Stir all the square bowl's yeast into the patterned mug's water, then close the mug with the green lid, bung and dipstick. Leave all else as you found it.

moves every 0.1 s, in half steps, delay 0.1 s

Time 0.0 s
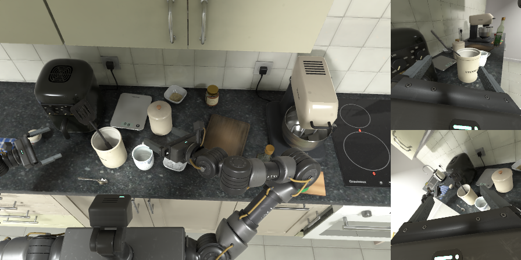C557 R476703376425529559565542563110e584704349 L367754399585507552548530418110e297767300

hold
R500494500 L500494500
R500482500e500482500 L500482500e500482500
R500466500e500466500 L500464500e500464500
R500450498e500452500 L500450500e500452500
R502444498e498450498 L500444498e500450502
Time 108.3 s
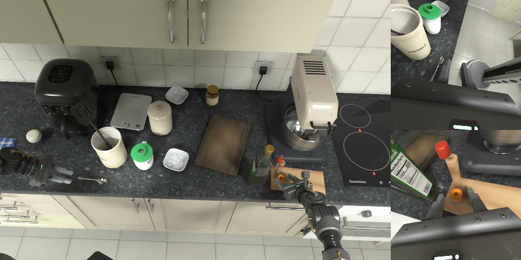C557 R600795382472561574594500535055e608726271 L389761364574567504505500400024e304718306

R496506511
R499502503
hold
R500500500500500500460
R500500500500500500460
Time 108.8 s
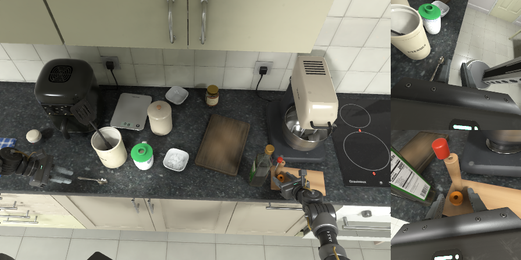C557 R600796384473561574594500535055e606727275 L389761364574567504505500400024e304718306

R500502500500500500460
R500502500500500500460
R500500500500500500466
hold
hold
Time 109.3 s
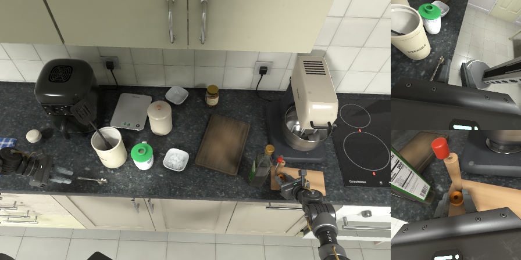C557 R600797384473561574594500535030e606728275 L389761364574567504505500400024e304718306

hold
hold
hold
hold
hold
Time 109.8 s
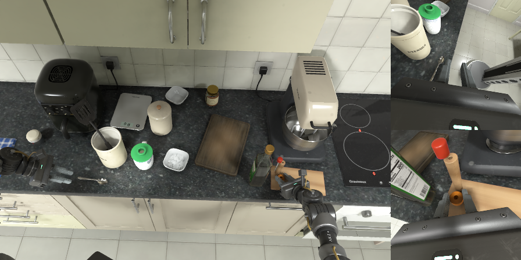C557 R600797384473561574594500535030e606728275 L389761364574567504505500400024e304718306

hold
hold
hold
hold
hold
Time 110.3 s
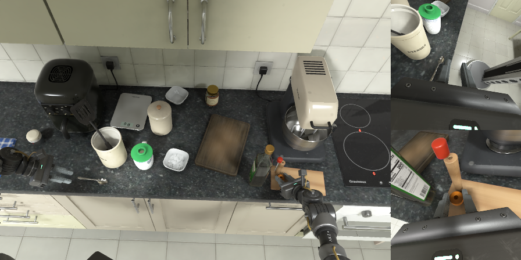C557 R600797384473561574594500535030e606728275 L389761364574567504505500400024e304718306

hold
hold
hold
hold
hold
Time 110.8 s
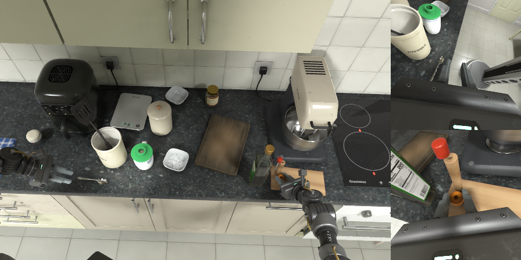C557 R600797384473561574594500535030e606728275 L389761364574567504505500400024e304718306

hold
hold
hold
hold
hold
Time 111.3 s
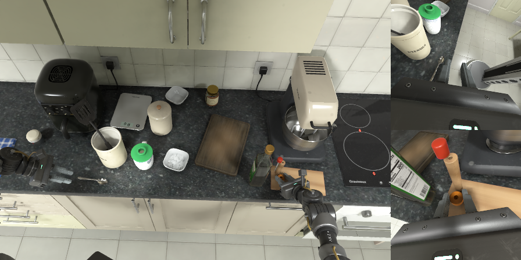C557 R600797384473561574594500535030e606728275 L389761364574567504505500400024e304718306

hold
hold
hold
R499486494
R497470484
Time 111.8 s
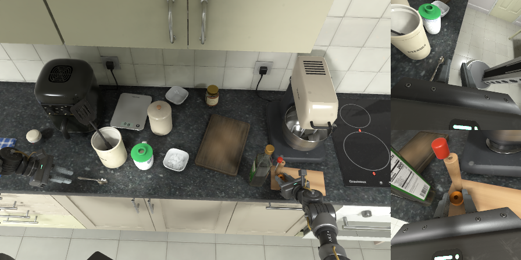C557 R600796384473561574594500535030e606727275 L389761364574567504505500400024e304718306

R483462452499498503500e519472448
R468466422498494505500e523474424
R449470405498492505500e526480407
R430470412497492504500e520486414
R410472430497492504500e513490436
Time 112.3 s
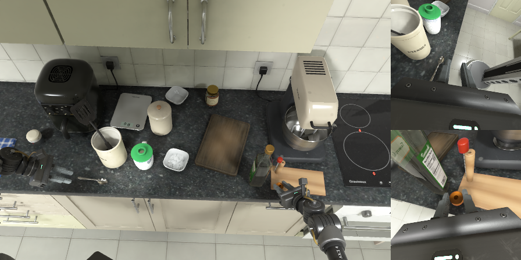C557 R591788367469561573592502538030e611722257 L389761364574567504505500400024e304718306

R396472451498492501500
R386472471498492501500
R382474487500492500500
R383474502500492500500
R383476511500492500500e488482557
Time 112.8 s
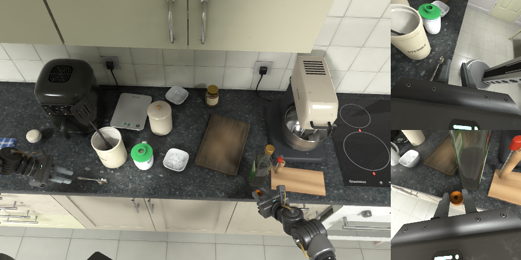C557 R564781361464561570590503544030e612720256 L389761364574567504505500400024e304718306

R383476520500494500500e482476573
R384476528500494500500e475476586
R386476536501492502500e468478594
R390478543503492501500e463480596
R393478550503492501500e452476602
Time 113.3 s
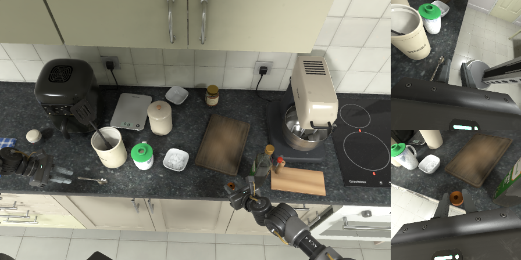C557 R536776368460561568587503549030e605715276 L389761364574567504505500400024e304718306

R395480554502492499500
R396482556502492499500
R395480554503492501500
R393482550503492501500
R393482546502492499500e425482583
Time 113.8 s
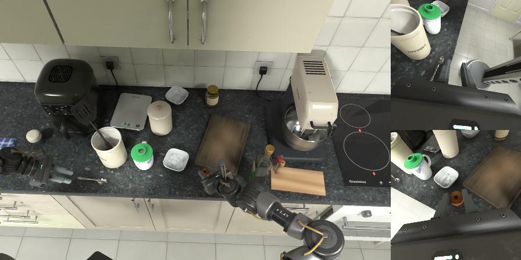C557 R510771381455560566584502555030e591711300 L389761364574567504505500400024e304718306

R390486543500492500500e416482583
R387486542500492500500e414482575
R385488538502490499500e412490570
R386488536501490497500e410488562
R388488535501490497500e407490557
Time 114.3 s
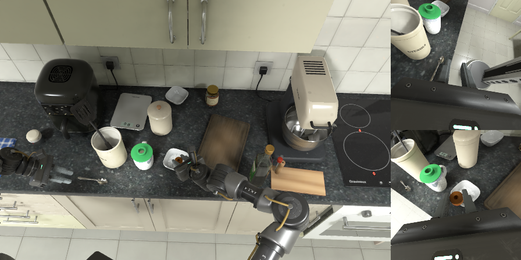C557 R486768390451560563580501560030e574707315 L389761364574567504505500400024e304718306

R388488535502492499500e405492551
R386488536502490499500
R388490535500492500500
R403494530500492500500
R424496522500494500500
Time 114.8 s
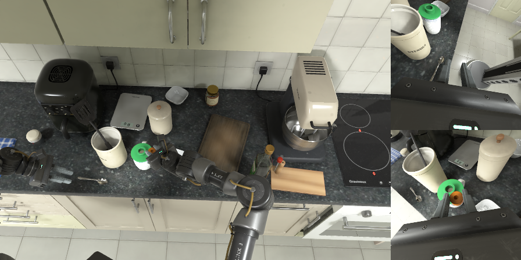C557 R456766400447561559574500567030e546706329 L389761364574567504505500400024e304718306

R457496512
hold
hold
hold
hold
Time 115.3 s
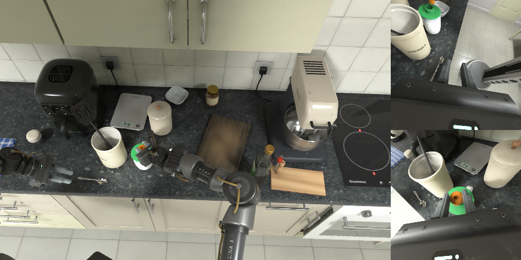C557 R450766401446560558573500568030e540707331 L389761364574567504505500400024e304718306

hold
hold
hold
hold
hold
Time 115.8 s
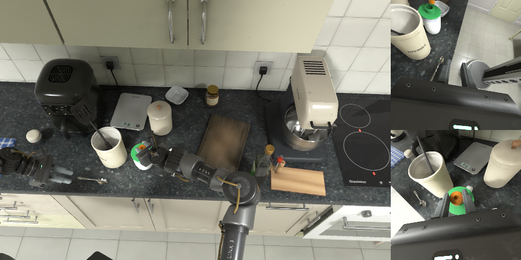C557 R450766401446561558573500568030e541707331 L389761364574567504505500400024e304718306

hold
hold
hold
hold
hold
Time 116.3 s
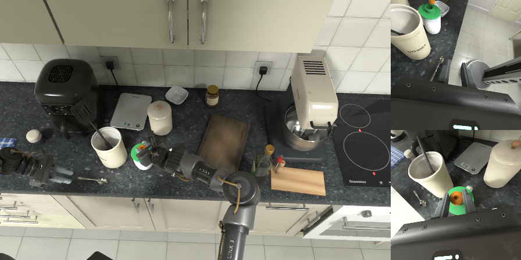C557 R450766401446561558573500568030e541707331 L389761364574567504505500400024e304718306

hold
hold
hold
hold
hold
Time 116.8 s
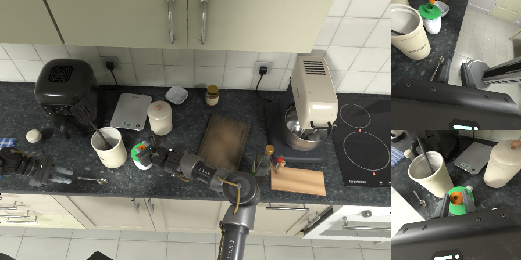C557 R450766401446561558573500568030e541707331 L389761364574567504505500400024e304718306

hold
R490506512
R482512518
R483520515499500498500
R490520507
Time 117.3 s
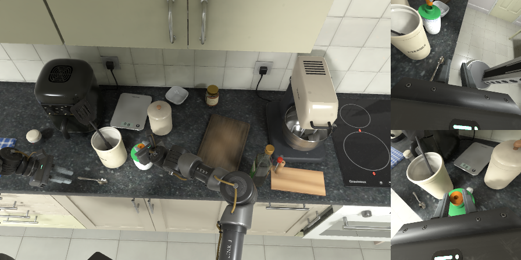C557 R448768404446561558573500568030e537709332 L389761364574567504505500400024e304718306

R499520503
R502518499
R502516499
R502522499
R502530499499500498500
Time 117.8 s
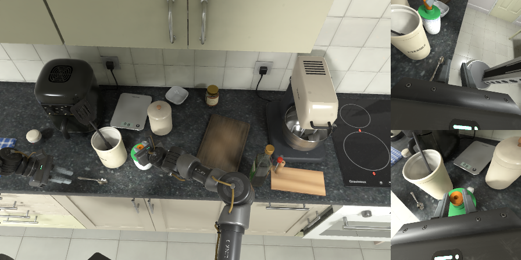C557 R448770404446560559573500568030e537711332 L389761364574567504505500400024e304718306

R501538502
R501544502
R501548502
R501554502
R501560502
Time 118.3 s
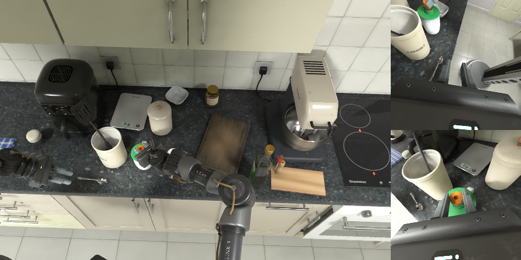C557 R448771404445557561574499567030e538713332 L389760363574567504505500400024e304718306

R501560502
R501556502
hold
hold
hold
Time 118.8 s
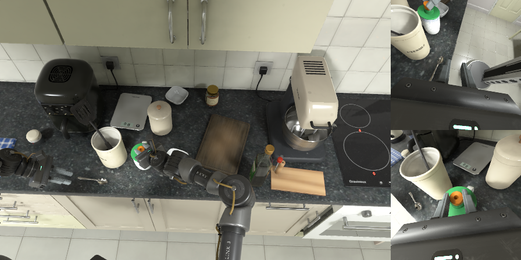C557 R448773404445557561574499568030e538715332 L389760363574567504505500400024e304718306

hold
hold
hold
hold
hold
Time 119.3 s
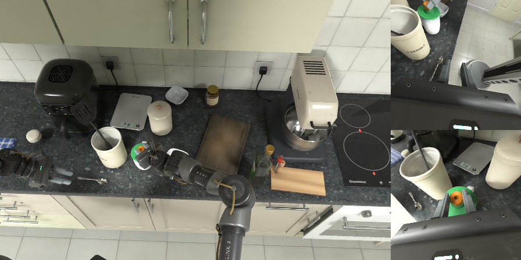C557 R448773404445557561574499568030e538715332 L389760363574567504505500400024e304718306

hold
hold
hold
hold
hold
